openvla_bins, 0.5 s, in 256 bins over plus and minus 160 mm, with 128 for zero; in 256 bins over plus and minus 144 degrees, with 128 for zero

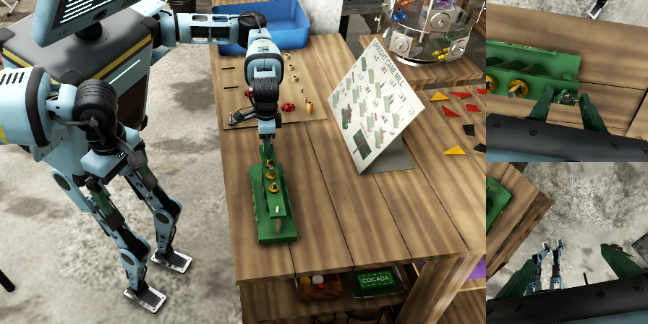R -241 53 839, 4 70 71, -47 64 -61, 110. L 73 -53 1283, 5 71 70, -2 -70 71, 44. Base. Camera 1012, -4 -71 -71

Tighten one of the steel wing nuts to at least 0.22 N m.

128 128 128 128 128 128 255 127 128 128 126 90 90 101 128 128 128
